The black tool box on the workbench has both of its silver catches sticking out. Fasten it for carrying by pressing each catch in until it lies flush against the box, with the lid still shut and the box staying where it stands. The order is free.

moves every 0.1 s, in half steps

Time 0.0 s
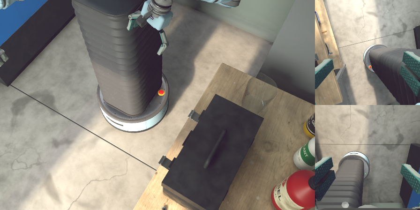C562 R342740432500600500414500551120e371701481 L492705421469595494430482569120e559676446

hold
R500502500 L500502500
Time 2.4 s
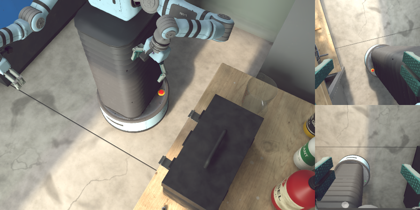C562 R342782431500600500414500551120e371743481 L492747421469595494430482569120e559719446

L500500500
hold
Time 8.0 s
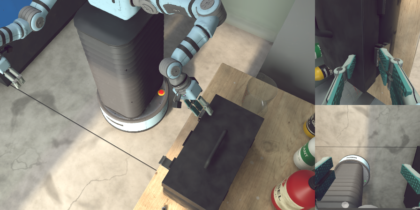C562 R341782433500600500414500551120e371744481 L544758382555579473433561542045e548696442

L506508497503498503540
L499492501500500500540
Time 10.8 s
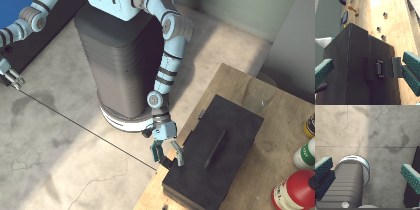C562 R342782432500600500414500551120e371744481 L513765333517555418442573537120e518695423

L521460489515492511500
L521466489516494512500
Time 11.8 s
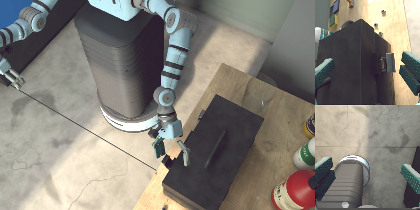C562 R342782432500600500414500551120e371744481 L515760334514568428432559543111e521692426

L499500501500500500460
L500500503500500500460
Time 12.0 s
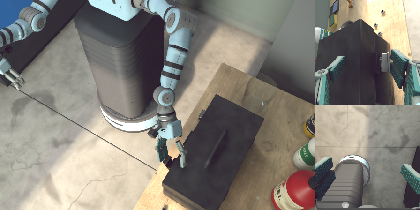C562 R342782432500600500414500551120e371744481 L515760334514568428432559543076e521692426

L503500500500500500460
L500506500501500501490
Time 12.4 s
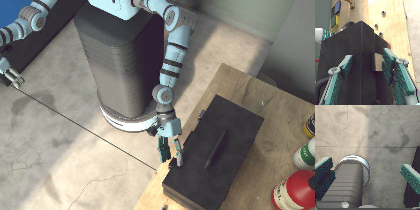C562 R341782432500600500414500551120e371744481 L514758335515567427432560542055e521691426

hold
hold
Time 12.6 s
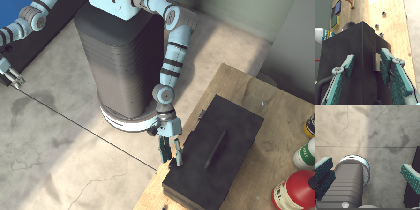C562 R341782432500600500414500551120e371744481 L514758335514567427432560542046e521691426

hold
hold
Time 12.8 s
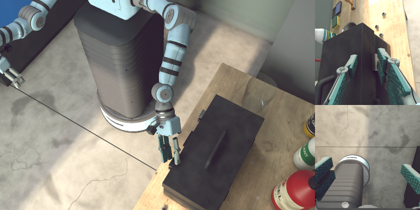C562 R341782433500600499414501551120e371744481 L514757335514567427432560542038e521691427

hold
L505510494501502501540
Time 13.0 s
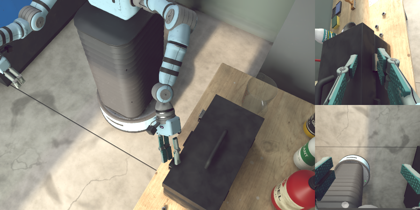C562 R341782433500600500414500551120e371744481 L514757335514567427432560542037e521690427

L497492500500502500540
L488476508497502500540
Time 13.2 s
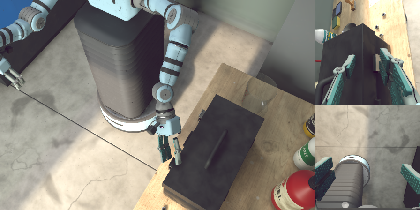C562 R342782431500600500414500551120e371744481 L513756335514567427432560542054e522690428

L473460518494504503540
L453450531488510508540
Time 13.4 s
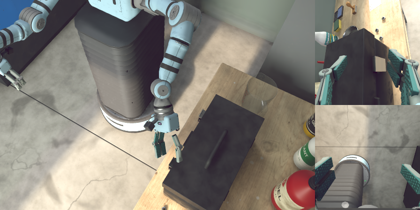C562 R342782431500600500414500551120e371744480 L510752337512565425432560541080e523687430

L437446540482516511540
L430448544479520514535
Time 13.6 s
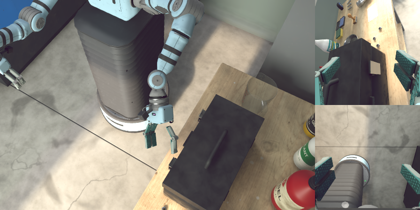C562 R341782432500600500414500551120e371744481 L503746342505559420432561541110e526684433

R501500499 L428452543479520514500
L434456537481520512500
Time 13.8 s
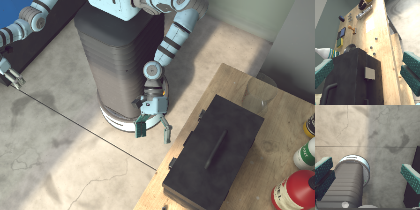C562 R342782432500600500414500551120e371744481 L496741346497553416432561541120e529681437

L442462531484518512500
L461474522489512509500
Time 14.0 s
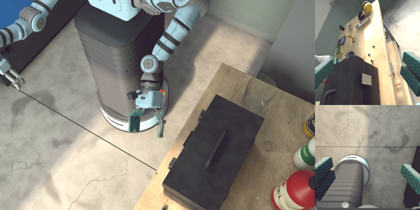C562 R342782431500600500414500551120e371744481 L491737349490548413432560541120e530680439

L483490509
hold
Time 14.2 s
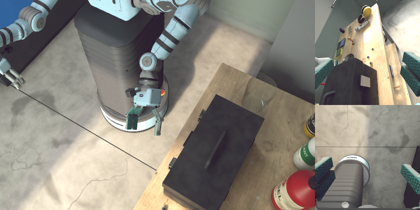C562 R342782432500600500414500551120e371744481 L490737350489548413432560542120e531679439

hold
hold
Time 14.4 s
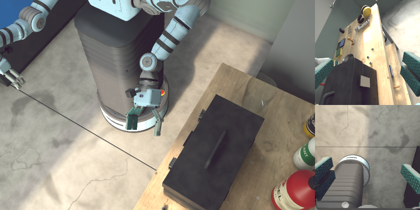C562 R342782431500600500414500551120e371744481 L490737350489548413432560542120e531680439

hold
hold
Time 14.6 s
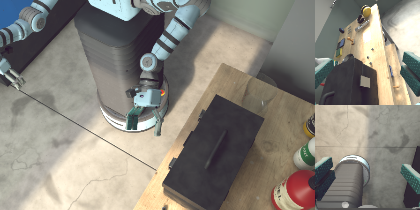C562 R342782431500600500414500551120e371744481 L490737350488548413432560542120e531680439

hold
hold
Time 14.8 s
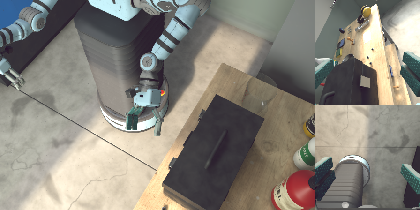C562 R342782432500600500414500551120e371744481 L490737350488548413432560542120e531680439

hold
hold
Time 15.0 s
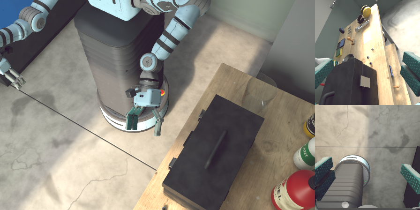C562 R342782432500600500414500551120e371744481 L490737350488548413432560542120e531680439

hold
hold
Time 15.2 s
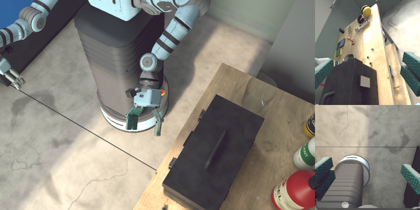C562 R342782432500600500414500551120e371744481 L490737350488548413432560542120e531680439

done
